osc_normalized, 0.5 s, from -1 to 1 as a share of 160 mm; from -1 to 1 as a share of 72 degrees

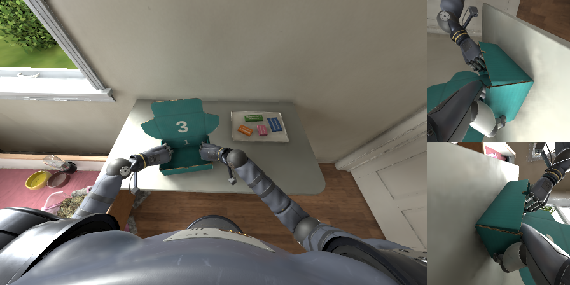R 475 58 877, 74 8 -67, -15 99 -6, 4, tips 12 37 123, 19 55 123, 4 56 123, -13 56 121, -27 58 109. L 432 260 894, 71 16 -68, -21 98 0, 12, tips 13 -26 123, 21 -53 124, 4 -51 123, -13 -50 122, -27 -52 109. Base. Head 5 56. Camera 117 6 1483, 55 5 -83, 8 -100 0

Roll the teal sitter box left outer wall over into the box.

[0.000, 0.000, 0.000, 0.000, 0.000, 0.000, 1.00, 0.000, 0.000, 0.000, 0.000, 0.000, 0.000, 0.000, 0.000, 0.000, 0.000, 0.000, 0.000, 0.000, 0.000, 0.000, -0.005, 0.010, -0.048, 0.000, 0.000, 0.000, 1.00, -0.008, -0.074, -0.030, -0.010, 0.053, -0.010, 0.007, 0.043, -0.007, 0.005, 0.044, -0.017, 0.000, 0.018, 0.000, 0.000, 0.000, 0.000, 0.000, 0.000]
